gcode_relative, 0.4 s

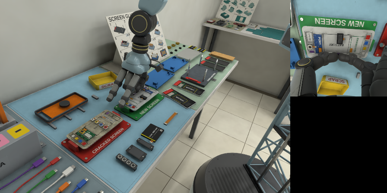R 689 -127 841, 4 5 -100, 62 78 7, 0, tips 0 -13 158, 30 122 160, 0 9 159, -30 118 163. Camera 740 554 1285, -12 -82 -56, -99 7 10

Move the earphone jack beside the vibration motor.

G91 G1 X0.0 Y0.0 Z2.3 A0.0 B0.0 C0.0 S9.6
M100 (thumb) 0.0 -6.1 0.4
M100 (index) 0.0 3.5 -3.5
M100 (middle) 0.0 5.7 0.1
M100 (ring) 0.0 -1.1 0.7
